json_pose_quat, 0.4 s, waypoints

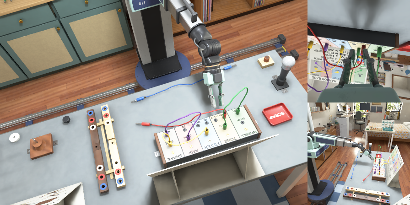R 810 82 896, 73 -11 -68, -2 98 -18, 22. Base. Camera 1392 -210 1903, -56 3 -83, 26 96 -14
{"arm": {"position": [0.810, 0.082, 0.896], "rotation": [0.393, -0.044, 0.915, -0.079], "gripper": 0.022}, "base": [0.000, 0.000, 0.000]}

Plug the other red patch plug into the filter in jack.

{"arm": {"position": [0.771, 0.024, 0.915], "rotation": [0.233, -0.161, 0.932, -0.226], "gripper": 0.026}}
